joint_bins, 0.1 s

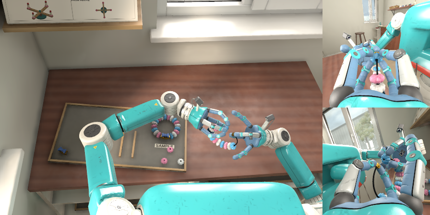R joints 18 33 -16 116 144 -58 78, 343 -105 224, -16 89 42, 38 45 -81, 6, tips 0 -8 122, 76 0 122, 0 11 123, -76 0 122. L joints 69 33 -60 91 -18 55 -132, 364 -71 232, -53 -85 5, -59 41 69, 22, tips 0 18 123, 17 0 122, 0 -18 122, -18 0 123. Torso joints 367. Base. Camera -138 196 1080, 57 -5 -82, -3 -100 4

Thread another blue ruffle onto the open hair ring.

128 128 128 128 128 128 128 0 128 128 128 128 128 128 128 128 128 128 128 128 123 126 128 125 137 131 120 14 128 128 128 128 128 128 128 128 128 128 128 128 128 128 128 128
